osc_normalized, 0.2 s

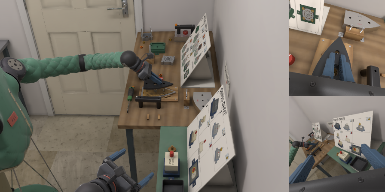R 709 -487 317, 61 76 -22, 71 -65 -27, 110. L 828 301 92, 74 -9 -67, -11 -99 0, 12. Base. Camera 757 -1247 1151, -1 80 -60, 100 -3 -5

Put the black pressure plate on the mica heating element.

[0.000, 0.000, 0.000, 0.000, 0.000, 0.000, -1.00, 0.003, -0.001, -0.026, 0.000, 0.000, 0.000, 1.00, 0.000, 0.000, 0.000]
